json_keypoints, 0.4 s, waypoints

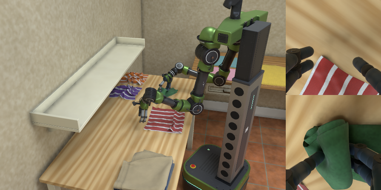R 533 70 36, 13 45 -88, -24 -85 -47, 26, tips 0 -22 146, 12 20 147, -12 21 147. L 373 529 86, 14 18 -97, 80 -61 0, 60, tips 0 39 145, 12 -38 146, -12 -38 146. Base. Camera -659 1669 1182, 57 -64 -51, -76 -65 -2
{"right": {"points": [517.1, 16.0, 142.1, 538.1, 89.3, 46.8, 527.3, 50.5, 25.4], "thumb": [0.0, -22.2, 145.6], "index": [11.5, 20.5, 146.7], "middle": [-11.5, 20.5, 146.5]}, "left": {"points": [356.3, 506.9, 203.1, 405.3, 504.4, 86.5, 341.6, 552.8, 86.1], "thumb": [0.0, 39.0, 145.3], "index": [11.5, -38.0, 146.2], "middle": [-11.5, -38.2, 146.1]}, "base": [0.0, 0.0, 0.000]}

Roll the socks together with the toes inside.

{"right": {"points": [519.8, 21.9, 148.1, 539.2, 90.6, 47.1, 524.0, 36.8, 25.4], "thumb": [0.0, -30.1, 145.4], "index": [11.5, 28.8, 146.6], "middle": [-11.5, 28.8, 146.5]}, "left": {"points": [356.3, 506.9, 203.2, 405.4, 504.1, 86.5, 341.4, 552.8, 86.2], "thumb": [0.0, 39.5, 145.3], "index": [11.5, -38.2, 146.2], "middle": [-11.5, -38.5, 146.1]}, "base": [0.1, -0.1, 0.000]}
